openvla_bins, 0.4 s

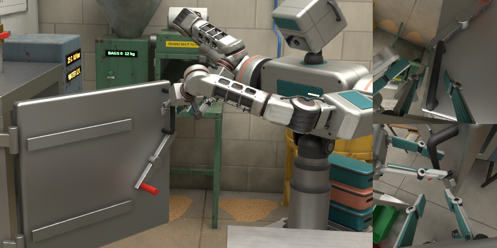R 36 -46 2066, -53 84 -9, -47 -20 86, 50. L -50 -50 2044, -33 33 88, -92 8 -37, 46. Camera 1592, 2 -97 -26

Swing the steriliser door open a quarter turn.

130 128 129 129 128 126 88 127 129 129 129 128 128 1
